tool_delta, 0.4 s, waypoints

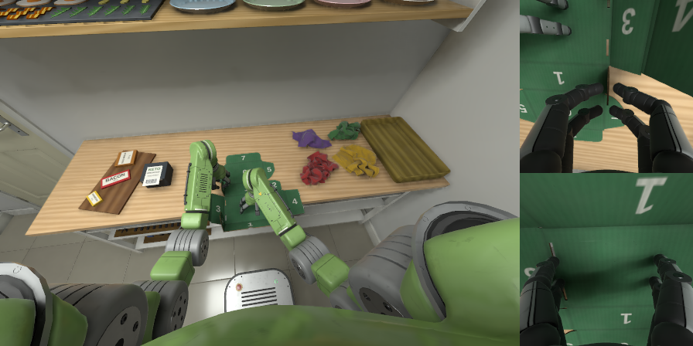R -18 784 340, 0 100 1, -99 0 -13, 126, tips 18 -74 147, 18 74 147, -18 74 147, -18 -74 147. L -186 710 428, 6 99 9, -99 7 -13, 12, tips 19 16 145, 18 -12 144, -18 -12 144, -18 12 144. Base. Camera 1659, 0 82 57, 100 0 0

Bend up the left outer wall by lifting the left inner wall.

R502498514500501500491t499510503i500489503m500492503r500509504 L502502526500502500513t500505502i500491503m500492503r500508503 B500500500
